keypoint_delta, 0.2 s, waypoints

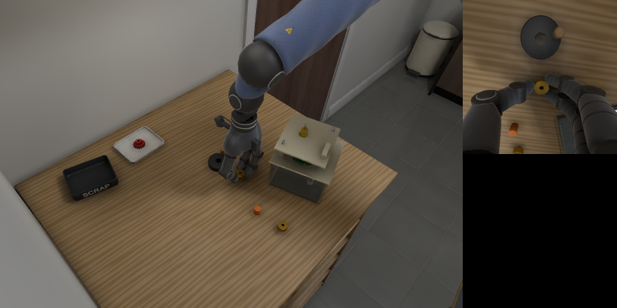R 44 727 590, -1 100 0, 69 0 73, 16, tips 0 -20 176, 15 18 178, -15 19 178. Base. Camera 754, 2 74 67, 100 -3 0

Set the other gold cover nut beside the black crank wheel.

R500500500497499497503499503t500498500i500503500m500503500 B500500500
